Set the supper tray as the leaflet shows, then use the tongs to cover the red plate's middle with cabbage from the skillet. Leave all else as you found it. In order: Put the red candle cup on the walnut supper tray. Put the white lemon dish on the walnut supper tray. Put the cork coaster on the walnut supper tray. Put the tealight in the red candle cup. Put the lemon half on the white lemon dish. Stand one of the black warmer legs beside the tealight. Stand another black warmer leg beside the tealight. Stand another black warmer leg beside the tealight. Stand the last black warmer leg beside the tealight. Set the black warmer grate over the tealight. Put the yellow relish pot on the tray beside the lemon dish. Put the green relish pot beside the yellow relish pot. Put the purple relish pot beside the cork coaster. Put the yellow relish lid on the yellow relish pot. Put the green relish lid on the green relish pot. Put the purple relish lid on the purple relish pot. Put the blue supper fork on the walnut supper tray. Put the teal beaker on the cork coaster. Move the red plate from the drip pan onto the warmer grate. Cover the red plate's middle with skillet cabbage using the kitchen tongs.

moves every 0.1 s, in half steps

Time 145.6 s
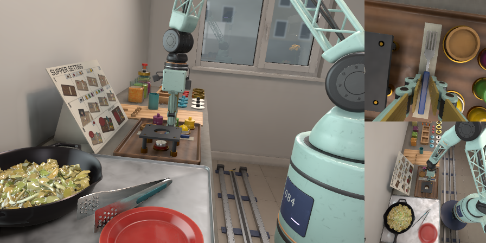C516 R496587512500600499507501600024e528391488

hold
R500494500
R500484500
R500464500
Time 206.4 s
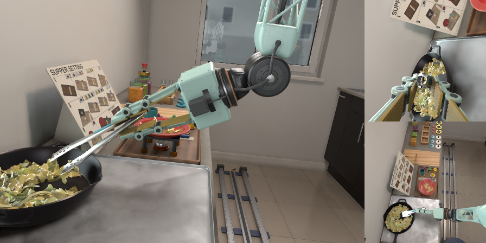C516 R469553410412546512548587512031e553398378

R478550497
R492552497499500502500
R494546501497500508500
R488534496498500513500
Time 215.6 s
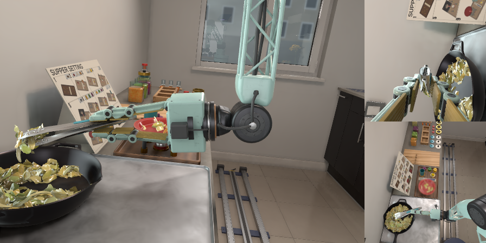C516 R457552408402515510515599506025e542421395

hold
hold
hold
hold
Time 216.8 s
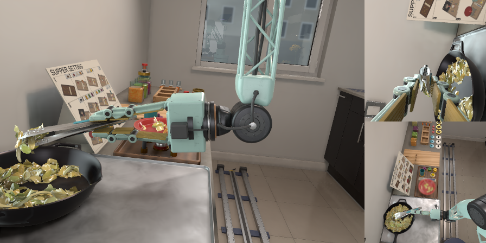C516 R457552408402515510515599506025e542421395

hold
hold
hold
hold
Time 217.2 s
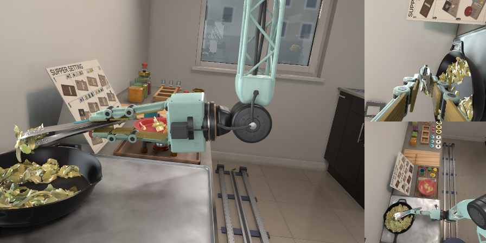C516 R457552408402515510515599506025e542421395

hold
hold
hold
hold
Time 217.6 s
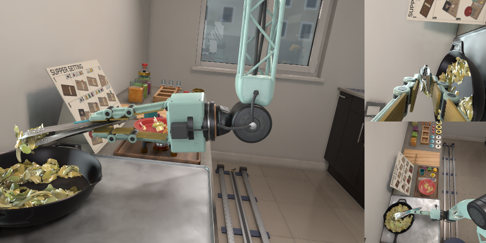C516 R457552408402515510515599506025e542421395

hold
hold
hold
hold
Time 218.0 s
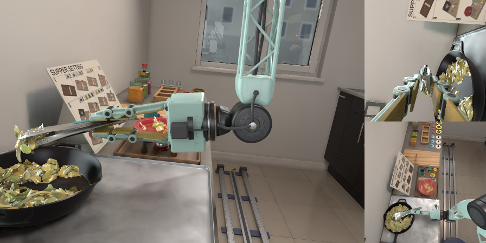C516 R457552408402515510515599506025e542421395

hold
hold
hold
hold
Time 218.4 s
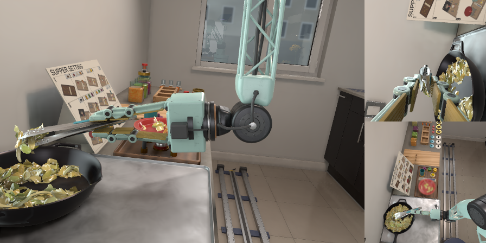C516 R457552408402515510515599506025e542421395

hold
hold
hold
hold
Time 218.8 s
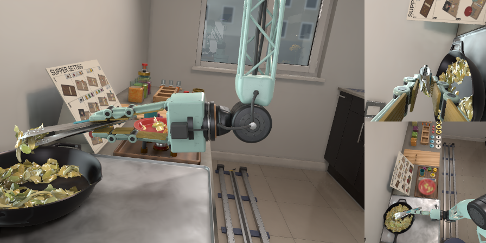C516 R457552408402515510515599506025e542421395

hold
hold
hold
hold
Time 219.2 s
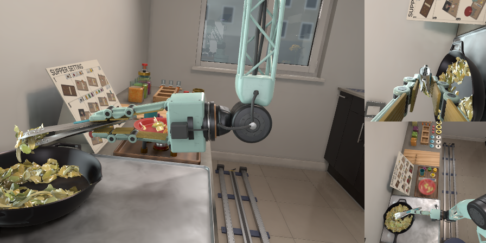C516 R457552408402515510515599506025e542421395

hold
hold
hold
hold
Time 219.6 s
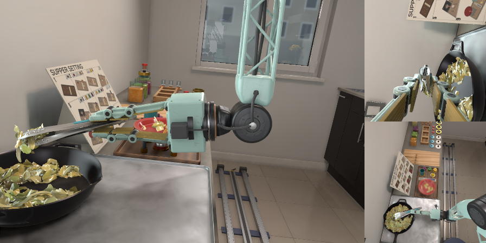C516 R457552408402515510515599506025e542421395

hold
hold
hold
hold
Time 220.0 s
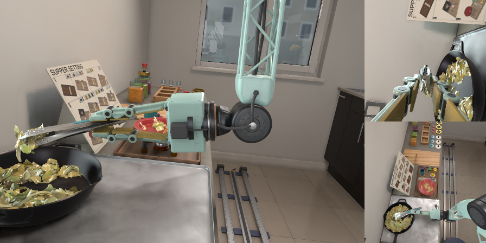C516 R457552408402515510515599506025e542421395

hold
hold
hold
hold
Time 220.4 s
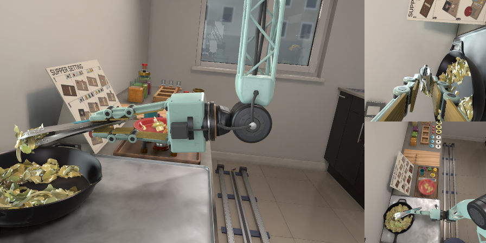C516 R457552408402515510515599506025e542421395

hold
hold
hold
hold
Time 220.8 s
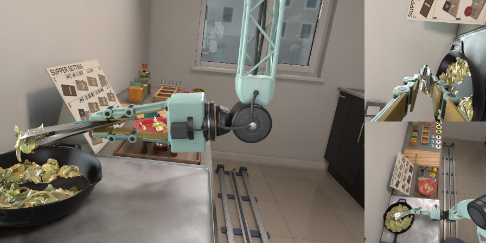C516 R457552408402515510515599506025e542421395

hold
hold
hold
hold
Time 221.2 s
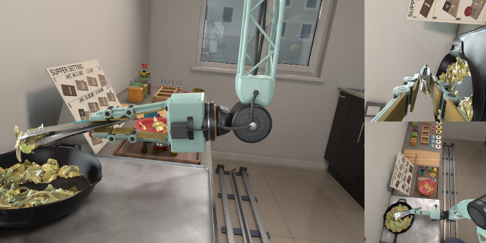C516 R457552408402515510515599506025e542421395

hold
hold
hold
hold
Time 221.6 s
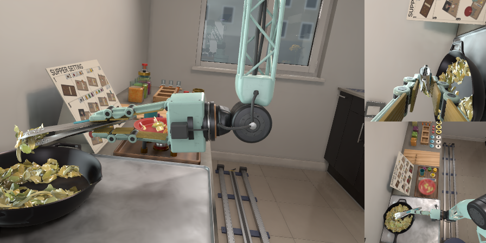C516 R457552408402515510515599506025e542421395

hold
hold
hold
hold
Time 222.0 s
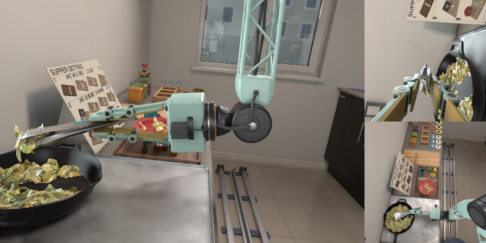C516 R457552408402515510515599506025e542421395

hold
hold
hold
hold
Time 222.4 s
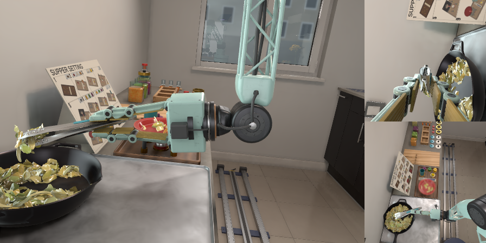C516 R457552408402515510515599506025e542421395

hold
hold
hold
hold
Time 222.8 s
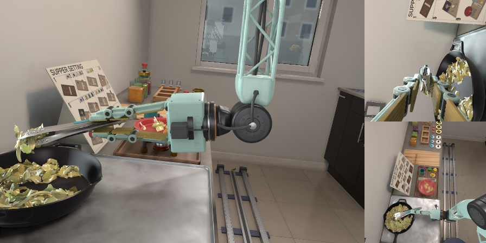C516 R457552408402515510515599506025e542421395

hold
hold
hold
hold
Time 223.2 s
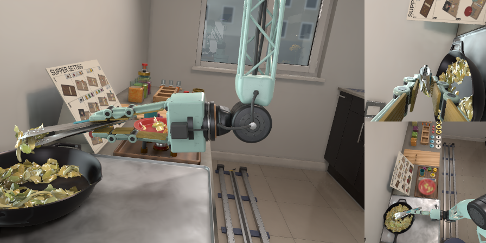C516 R457552408402515510515599506025e542421395

hold
hold
hold
hold
hold
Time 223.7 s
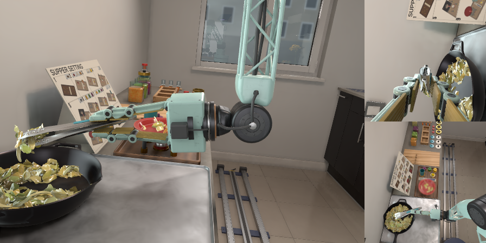C516 R457552408402515510515599506025e542421395

R504498508501498503500
R509496518501494503500
R519494540501490503500
R527490555502484501500
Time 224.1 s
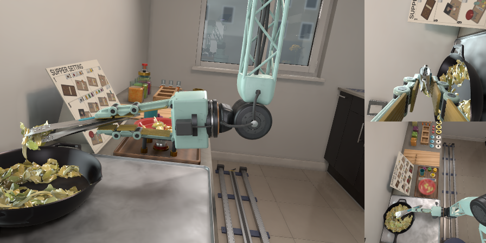C516 R459551413401513505513599507025e546422398

R534488577501480503500
R541484592501476503500
R545484604502474504500
R547482605502472504500
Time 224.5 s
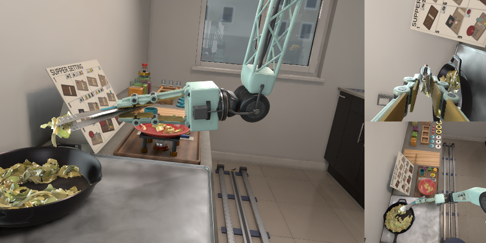C516 R468547433402512485510599510025e561426406

R544488601502476504500
R546490592503484502500
R551488581503494502500
R556486570
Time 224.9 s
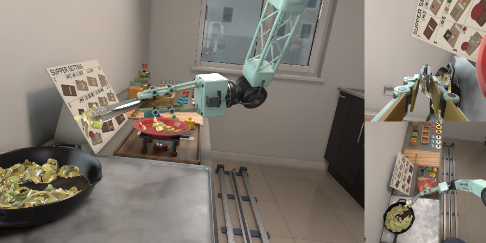C516 R479545452405512471509599513025e571435414

R559490565
R559492565
R558494567502504501500
R560494568
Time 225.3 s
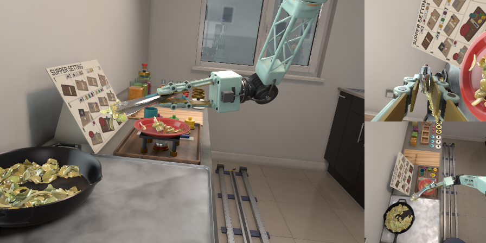C516 R492544466405512472509599514025e581439418

R559496565
R560496568500504500500
R558496567
R559496565
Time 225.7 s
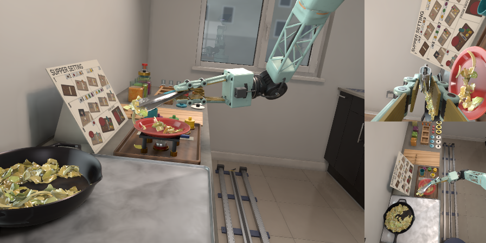C516 R505543481405513472510599514025e590445423

R556504563503502499500
R552506558504502498500
R544508550506504495500
R536508542508504491500
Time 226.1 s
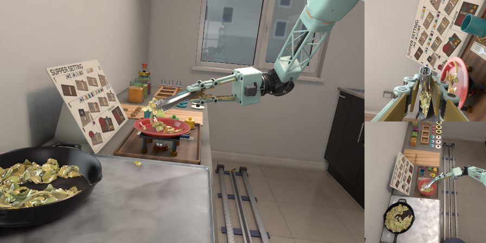C516 R515544493405518473513598517025e597452426

R528506534510504490500
R520510528510504490500
R515508517506502492500
R509504511503502495508
